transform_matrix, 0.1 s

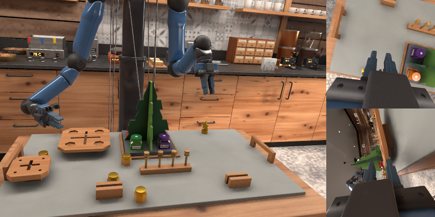R 407 -377 70, 70 71 -9, -5 -7 -100, 26. L 537 261 262, 52 5 -85, 6 -100 -2, 20. Base. Camera 1496 -185 541, -91 24 -34, 22 97 8
right matrix: 0.714 -0.054 0.698 0.407 -0.700 -0.066 0.711 -0.377 0.008 -0.996 -0.086 0.070; gripper: 0.026
left matrix: 0.852 0.057 0.521 0.537 0.035 -0.998 0.051 0.261 0.522 -0.025 -0.852 0.262; gripper: 0.020
base: 0.000 0.000 0.000

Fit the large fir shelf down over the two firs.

right matrix: 0.703 -0.057 0.709 0.421 -0.711 -0.059 0.701 -0.368 0.002 -0.997 -0.082 0.064
left matrix: 0.852 0.057 0.520 0.537 0.036 -0.998 0.051 0.262 0.522 -0.025 -0.852 0.261
